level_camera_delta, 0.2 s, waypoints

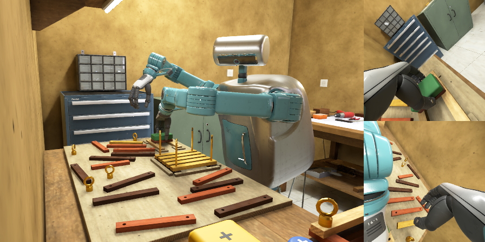R -176 141 1174, 0 100 -1, -67 -1 -74, 36, tips 15 21 124, 22 73 126, 4 72 126. L -80 286 1200, 0 100 0, 46 0 -89, 43, tips 15 -19 124, 21 -77 126, 3 -77 125. Base. Camera 338, 0 18 98, 100 -1 0

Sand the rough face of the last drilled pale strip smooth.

R500500500500500500501t500500501i500500500m500500500 L527503448500500499485t503476494i500518496m500508498 B500500500
